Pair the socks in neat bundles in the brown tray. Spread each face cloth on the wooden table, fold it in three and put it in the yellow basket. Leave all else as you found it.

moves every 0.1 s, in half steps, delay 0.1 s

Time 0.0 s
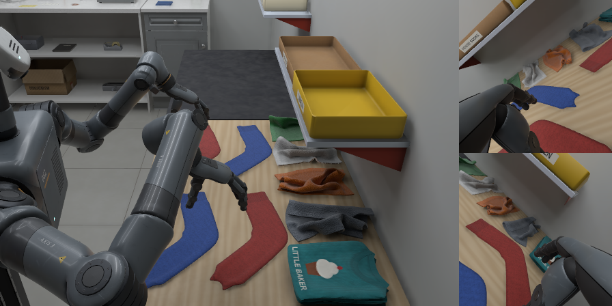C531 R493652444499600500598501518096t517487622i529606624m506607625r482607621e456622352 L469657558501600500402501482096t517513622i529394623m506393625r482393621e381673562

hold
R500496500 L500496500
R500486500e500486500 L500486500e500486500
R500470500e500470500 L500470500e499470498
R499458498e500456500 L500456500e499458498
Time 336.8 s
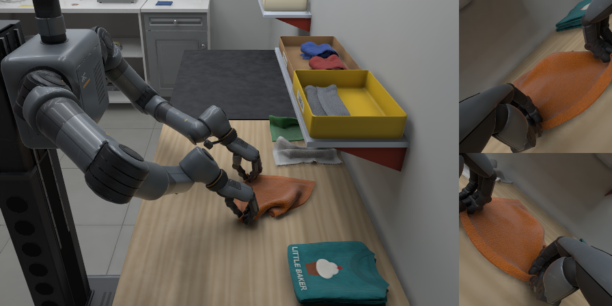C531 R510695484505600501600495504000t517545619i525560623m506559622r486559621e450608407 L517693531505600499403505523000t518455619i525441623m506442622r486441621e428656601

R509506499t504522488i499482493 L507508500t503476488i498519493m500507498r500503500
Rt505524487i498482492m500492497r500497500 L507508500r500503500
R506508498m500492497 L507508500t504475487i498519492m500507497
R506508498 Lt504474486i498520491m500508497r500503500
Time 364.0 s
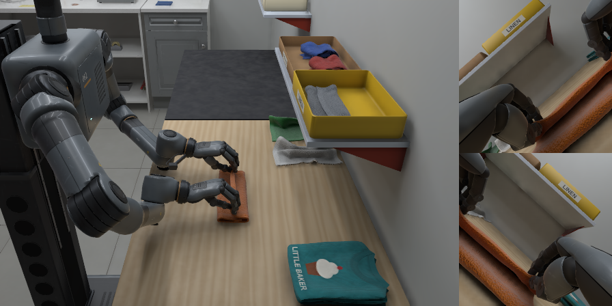C531 R501688485564577499576436510000t516545620i524558625m506558625r487551621e439625405 L503687534564577499424564511000t517454620i525440625m506441624r487447621e394661603

R486496501501500502500t505527485 L490498500
R490498500501500504500t504519491i499482493m500491496r500502500 L492498499500500503500t503482491i499518493m500509496r500499500
R493498500500500507500t502503499i499493497m500497498r499506500 L494498499499500508500t501499500i499507498m500503499r500495500
R496498501501500512500t500489503i500502500m500503500r499510500 L496498501499500513500t500511503i500499500m500498500r499492500
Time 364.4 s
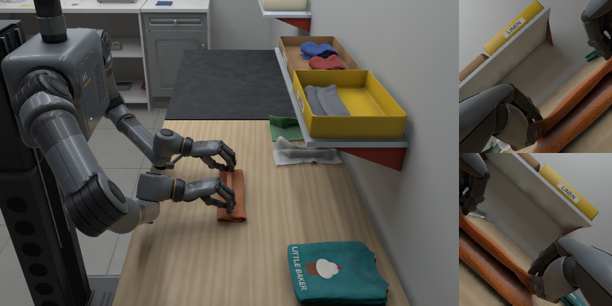C531 R499688485562578499578438509000t516545621i524558625m506558625r487552621e439624404 L502687533563578499423563511000t517455620i525440625m506441624r487447621e393661604

R497498500501500514500i500501500m500501500r499507500 L497496500501500514500t500513503
R498498501500500517500t501484503i500505500m500506500r499508500 L497496500502500516500t499516503i500496500m500495500r499493500
R497498502500500520500t500493501i500502500m500502500r500502500 L497498500501500519500t499508501i500498500m500498500r500498500
R496498501500500520500t500493500i501506500m500506500r499506500 L497498500500500520500t500506500i500495500m500495500r500495500
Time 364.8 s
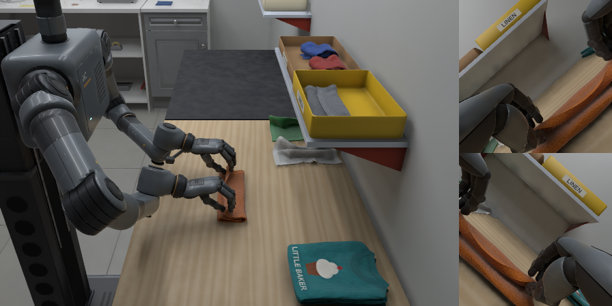C531 R498688485551586499585449509015t517531624i525562625m506562625r486562621e438621403 L501687533552585500415552512016t517470624i525438625m506438625r486437621e395661603

R496498501500500520500 L494498499500500520500t500502500
R494498502500500520500e508478494 L492498499501500522500
R491498501501498522500t500499500 L487498499501500522500t500501500i500498500m500498500r500498500
R486498501500500524500t500498500i500502500m500503500r500502500 L483498500500500524500t500502500i500497500m500497500r500497500
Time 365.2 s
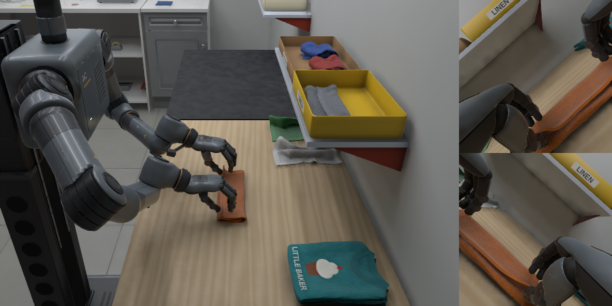C531 R496687485540592499591460509022t517528623i525566625m506566625r486566621e439618402 L499687533540592500409540512022t517472624i525434625m506434624r486434621e397662603

R480498502501500529500r500502500 L477498499501500529500e521498502
R477500502500500530500m500502500 L476500498501500532500
R477500502500500530500t500498500i500502500m500501500r500502500 L474502499501500529500t500502500i500498500m500498500r500498500
R481500504500500524500t500497500i500503500m500502500r500502500 L479500498500500524500t500503500i500498500m500498500r500498500
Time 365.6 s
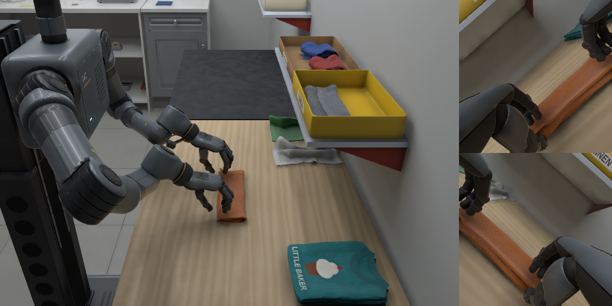C531 R491688486517599500598483509026t516526623i525568625m506568625r486568621e440612400 L493687533518598500402518512027t517474624i525432625m506431624r485431621e402662603

R485500503500500520500r500502500 L483500497500500520500
R490498503499500513500 L489496495501502512500
R498496504 L496494495502502506500
R506490505500498500500 L502490496501504502500
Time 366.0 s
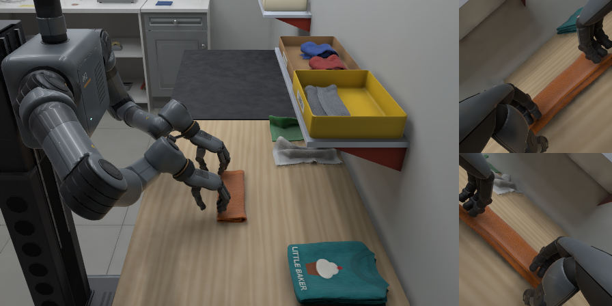C531 R488687486507600500599493509030t516524623i526570625m506570625r485570621e441611400 L490686532508600500401508513030t517477624i526430625m506430625r485430621e404662601

R512484506500496497500t500498500i500501500m500502500r500502500 L508486497500506497500t500502500i500498500m500499500r500498500
R512484506499496496500 L510484497501506494500
R511488505499496496500m500501500 L509486496499504496500t500501500m500499500r500499500
R507492503
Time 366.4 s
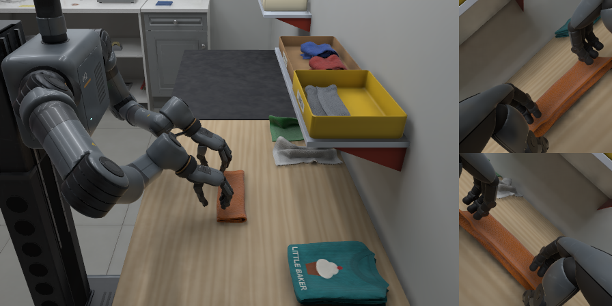C531 R491684488510600500599491512033t516522623i526571625m506572625r485572621e441610401 L492684531510599500402510516033t516478624i526428625m506429625r485428621e406662602

Re503494500 L502498499499502498500
hold
hold
hold
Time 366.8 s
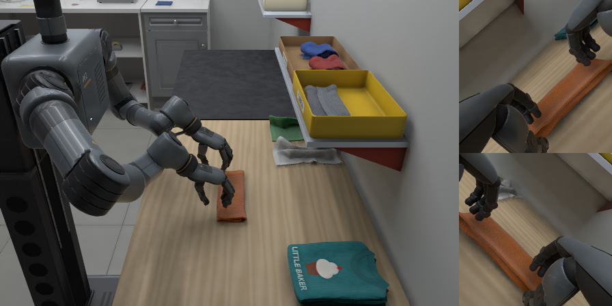C531 R491684488510600500599490513033t516522623i526571625m506572625r485572621e442609401 L492683531511599500402511517033t516478624i526428625m506429625r485428621e406662602

hold
R507502503500500497500 L506502501
R512506503 L513504501
R518510504503500498500 L520508500499498498500
R521512505503500498500 L521512502498498497500
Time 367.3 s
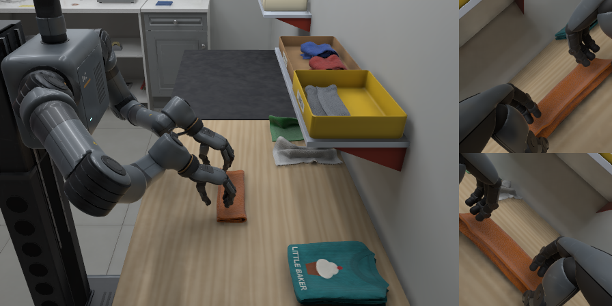C531 R493685488511599501599489512033t516522623i526571625m506572625r485572621e442610401 L494684531511599499402511517033t516478624i526428625m506429625r485428621e407662602

R515514504 L516514501
R507518503 L507516500
R503520500 L503518500
R502522499 L500520500
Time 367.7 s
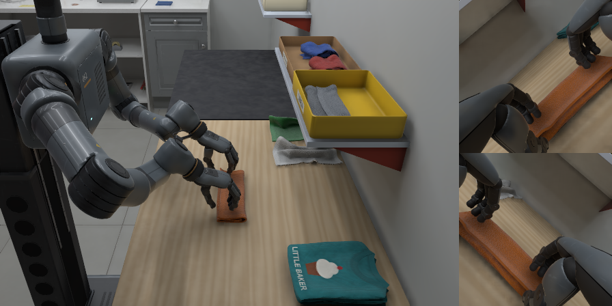C531 R496688489512599501599488512033t516522623i526571625m506572625r485572621e443612402 L497687531512599499402512516033t516478624i526428625m506429625r485428621e407662601

R502518499e502506503 L500518500
R500514500e502504503 L500514500
R501508502e501502502 L500508500
hold
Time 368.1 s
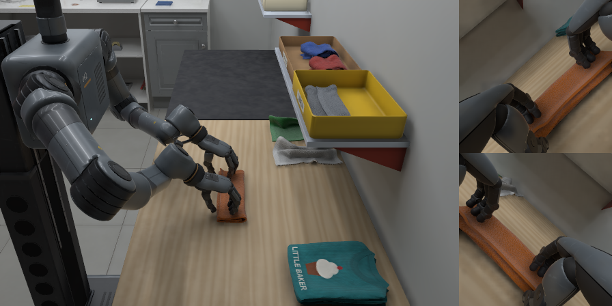C531 R496692489512599501598488512033t516522623i526571625m506572625r485572621e443614403 L497691531512599499402512516033t516478624i526428625m506429625r485428621e406662601

L500500500
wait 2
R500502500 L500502500
R500504500 L500504500
R500506500 L500506500
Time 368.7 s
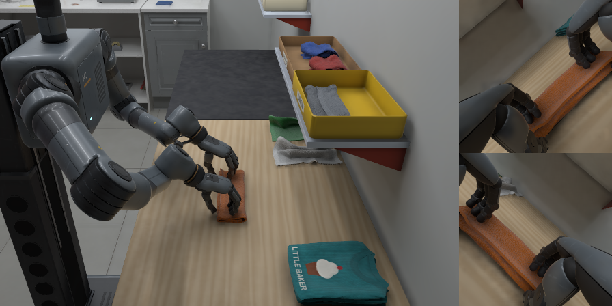C531 R496693489512599501598488512033t516522623i526571625m506572625r485572621e443614404 L497691531512599499402512516033t516478624i526428625m506429625r485428621e406662601

R500506500 L503508500
R500508500 L503508500
L500506500m500499500
R502504499500500500500i500501499 L500506500
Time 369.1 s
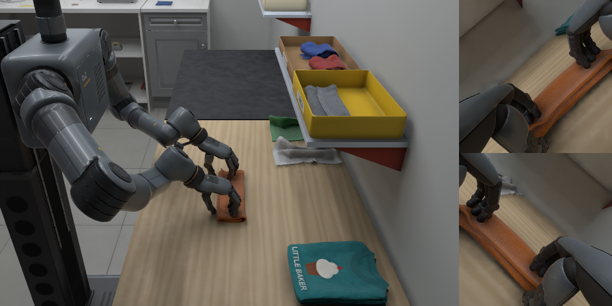C531 R496693489512599501598487512033t516522623i526571625m506571625r485572621e443615404 L497692531513599499402513516033t516478624i526429625m506429624r485428621e405662601

R502506499
L502506499
Rt500502500i500499500m500499500r500498500 Lt500498500i500502500m500501501r500502500
R503506500t501511498i500496500m500497499r500495500 L503506500t501494499i500503499m500501500r501506500
